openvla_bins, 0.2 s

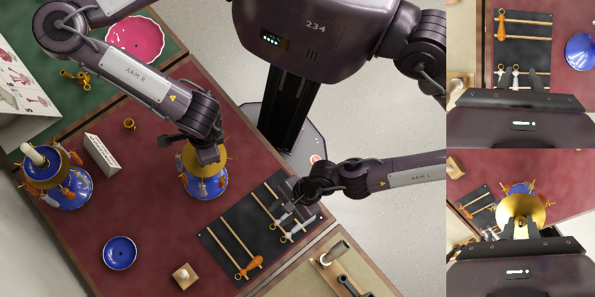R -47 13 1217, -2 33 94, -32 -90 31, 25. L 147 176 1311, -42 52 75, -58 -79 22, 36. Base. Camera 1387, 2 -33 -95

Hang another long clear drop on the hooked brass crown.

128 128 128 128 129 134 0 132 135 139 135 144 115 84 128 128 128
